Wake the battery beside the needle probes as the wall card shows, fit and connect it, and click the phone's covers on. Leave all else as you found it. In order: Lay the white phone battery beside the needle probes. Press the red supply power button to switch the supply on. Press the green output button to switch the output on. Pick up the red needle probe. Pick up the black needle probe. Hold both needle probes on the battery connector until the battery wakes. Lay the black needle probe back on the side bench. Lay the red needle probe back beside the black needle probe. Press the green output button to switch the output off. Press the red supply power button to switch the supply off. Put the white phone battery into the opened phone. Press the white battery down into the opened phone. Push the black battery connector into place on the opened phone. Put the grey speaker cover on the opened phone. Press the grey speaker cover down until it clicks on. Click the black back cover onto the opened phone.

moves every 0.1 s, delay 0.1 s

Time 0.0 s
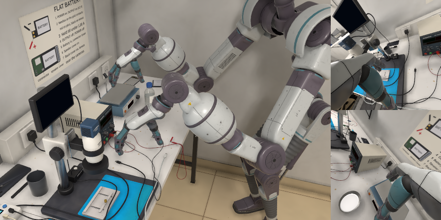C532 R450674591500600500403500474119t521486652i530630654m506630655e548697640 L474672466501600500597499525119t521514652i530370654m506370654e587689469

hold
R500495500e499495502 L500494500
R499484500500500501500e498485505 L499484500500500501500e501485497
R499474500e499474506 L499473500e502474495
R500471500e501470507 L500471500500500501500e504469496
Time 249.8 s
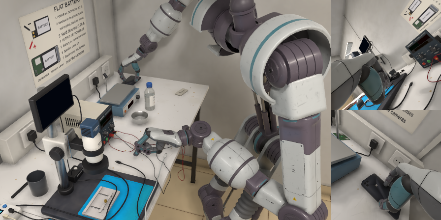C532 R444712674500600497401500515049t523524653i530587653m505601656e539568660 L470697482429567478566574511000t530446600i526440654m508445593e603699411

Rt500518496i500501500m501484496
Rt499503499i500510502m500490498
Rt498493501i500515503m500493499
Rt498492501
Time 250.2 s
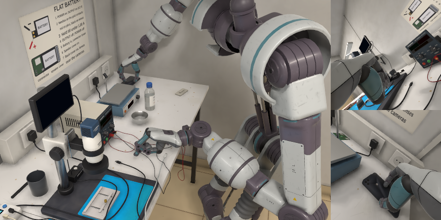C532 R444712674499600497401500515050t523525653i530589653m505602655e540570660 L470697482429567478566574511000t530446600i526440654m508445593e603699411

Rt499493501i500508501m501496499
Rt500497500i500508501m501495499
Rm501494498
Ri500507500m501495498
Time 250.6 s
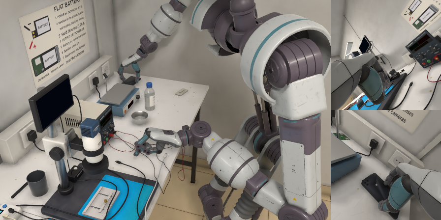C532 R444712674499600497401500515059t521518654i530595655m506600655e539569660 L470697482429567478566574511000t530446600i526440654m508445593e603699411

Rt500497500i500510500m501497498
R500501500i500511500
hold
Ri500503500m500501500
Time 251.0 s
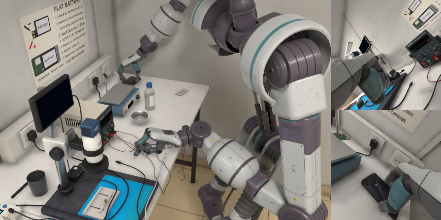C532 R444712674499600497401500515065t521516653i530605655m507598653e539569660 L470697482429567478566574511000t530446600i526440654m508445593e603699411

R500499500t500497500i500499500m499505501
R500497500i500497500
R500490500t500496500i500499500m499506501
R502481499t500498500m500503500
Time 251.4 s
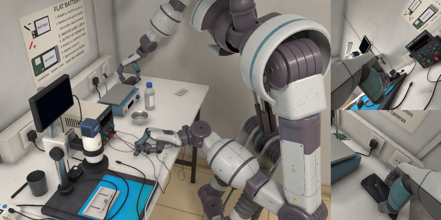C532 R444711674500600497401500515070t521513653i530604655m506603654e539569660 L470697482429567478566574511000t530446600i526440654m508445593e603699411

R506473498t500498500i500501500m500502500
R511469496i500501500
R516467494
R520465493
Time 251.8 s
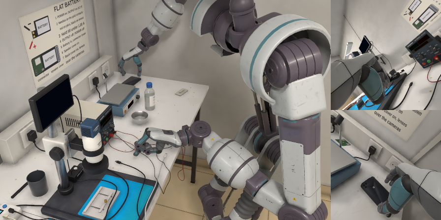C532 R447700673500600497401500515073t521511653i530605655m506605654e541558658 L470697482429567478566574511000t530446600i526440654m508445593e603699411

R521465493
R520467493
R512480495
R504493498
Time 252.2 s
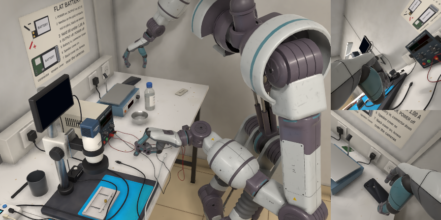C532 R455685670499600497401500515074t521511653i530605655m506605654e549544654 L470697482429566478566574511000t530446600i526440654m508445593e603699411

hold
hold
hold
hold
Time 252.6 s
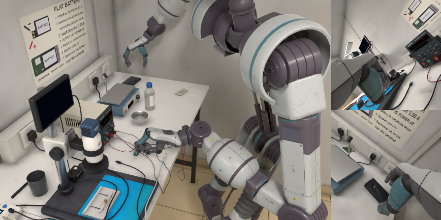C532 R455685670500600497401500515074t521511653i530605655m506605654e549541653 L470697483429567478566574511000t530446600i526440654m508445593e603699411

hold
hold
hold
hold
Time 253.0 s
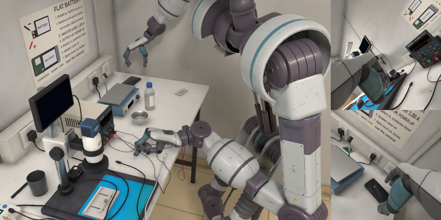C532 R456685670500600497401500515074t521511653i530605655m506605654e548541653 L470697482429567478566574511000t530446600i526440654m508445593e603699411

hold
hold
hold
hold
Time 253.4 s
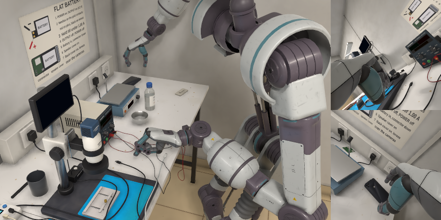C532 R456685670500600497401500515074t521511653i530605655m506605654e548541653 L470697482429567478566574511000t530446600i526440654m508445593e603699411

hold
hold
hold
hold
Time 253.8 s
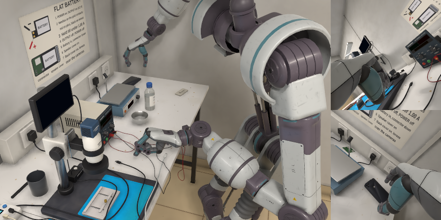C532 R456685670500600497401500515074t521511653i530605655m506605654e548541653 L470697482429567478566574511000t530446600i526440654m508445593e603699411

done
